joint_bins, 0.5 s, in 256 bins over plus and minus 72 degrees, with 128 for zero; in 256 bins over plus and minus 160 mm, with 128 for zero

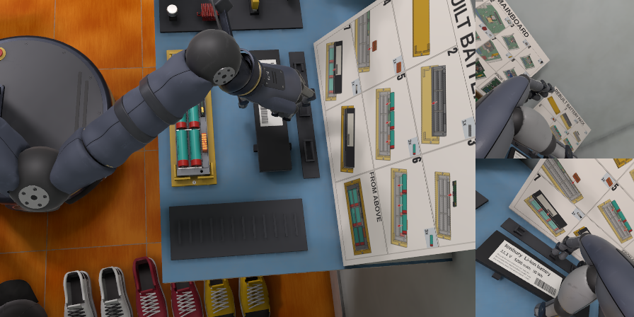R joints 48 27 -31 88 31 -83 23, 658 -218 50, 0 0 -100, 100 6 0, 82, tips 15 -1 124, 24 95 125, 7 95 125, -10 41 66, -22 39 60. L joints 49 42 -40 140 12 -63 145, 503 59 348, 46 -89 7, -89 -46 3, 96, tips 15 12 123, 21 -106 124, 4 -106 125, -13 -107 122, -28 -104 102. Torso joints 603. Base. Camera 538 -544 808, 7 28 -96, 100 -3 7

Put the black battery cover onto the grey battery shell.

126 127 127 124 126 131 129 181 128 136 127 128 120 128 128 120 128 128 128 128 128 128 128 128 128 128 128 128 128 128 255 128 128 128 128 128 128 128 128 128 128 128 128 128 128 128 128 128 128 128
